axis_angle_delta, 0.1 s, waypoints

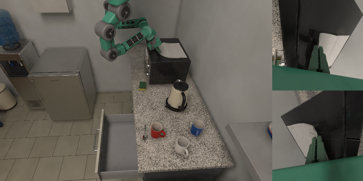R 340 -75 1197, 57 0 -82, -82 0 -57, 2. L 324 118 1196, 56 0 -83, 83 1 56, 1. Base. Camera 29 -1355 1953, 5 73 -69, 100 -6 1

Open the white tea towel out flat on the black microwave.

right position: -1.1 -0.1 -1.2; rotation: 0.04 -1.00 0.00 2.4; gripper: 0.0
left position: -1.2 0.0 -1.2; rotation: 0.07 -1.00 0.00 2.7; gripper: 0.0
base: 0.0 0.0 0.0
